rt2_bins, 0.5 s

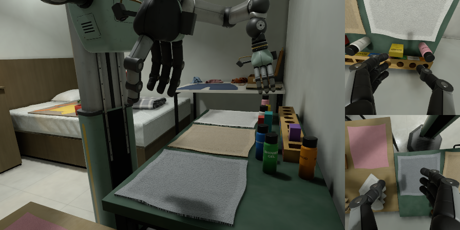R 420 -264 1071, -25 -7 -97, -26 97 0, 78, tips 0 -49 145, 23 47 147, 0 47 147, -23 47 147. L 440 373 988, 20 5 -98, -27 96 -1, 62, tips 0 41 145, 23 -39 146, 0 -39 146, -23 -39 146. Base. Camera 696 -539 1121, -61 75 -25, 78 62 -5

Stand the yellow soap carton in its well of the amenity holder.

0 128 128 128 128 128 128 95 128 128 128 128 128 128 128 128 128 128 128 128 138 114 86 127 127 127 130 128 128 128 128 128 128 128 128 128 128 128 128 128 128 128
